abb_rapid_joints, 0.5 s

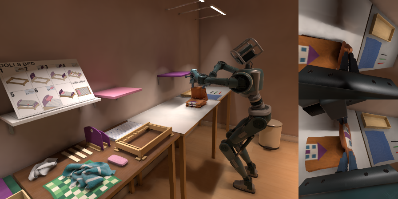R joints 114 10 -104 109 -106 100 -93, 460 -46 991, 60 -34 -73, 0 -90 43, 6. L joints 95 11 -83 67 94 -71 59, 587 -50 994, 24 -41 -88, 0 -90 43, 4. Torso joints 322. Base. Camera -191 1791 1362, 60 -76 -25, -80 -60 -7
T_ROB_R: MoveAbsJ [113.5,10.4,-103.6,109.3,-106.2,99.8,-93.0], vmax, fine, tool0;
T_ROB_R: g_MoveTo 6.0;
T_ROB_L: MoveAbsJ [95.2,11.5,-83.0,67.2,93.7,-71.0,59.2], vmax, fine, tool0;
T_ROB_L: g_MoveTo 4.4;
Set_torso [321.9];
Set_base [0.0,0.0,0.0];

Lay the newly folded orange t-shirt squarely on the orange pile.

T_ROB_R: MoveAbsJ [110.4,0.1,-105.6,101.0,-107.0,100.5,-91.9], vmax, fine, tool0;
T_ROB_R: g_MoveTo 0.4;
T_ROB_L: MoveAbsJ [90.6,20.6,-81.8,74.7,93.2,-67.8,57.1], vmax, fine, tool0;
T_ROB_L: g_MoveTo 0.5;
